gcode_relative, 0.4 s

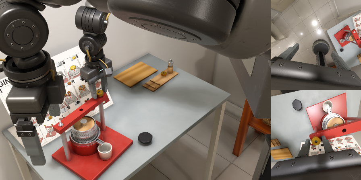R 534 -218 216, 0 0 -100, 67 75 0, 40. L 547 284 518, 0 0 -100, 0 -100 0, 110. Base. Camera 375 672 909, 2 -79 -61, -100 -1 -2

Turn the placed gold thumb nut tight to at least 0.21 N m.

T1 G91 G1 X-0.9 Y0.4 Z0.0 A0.0 B0.0 C-0.2 S17.8
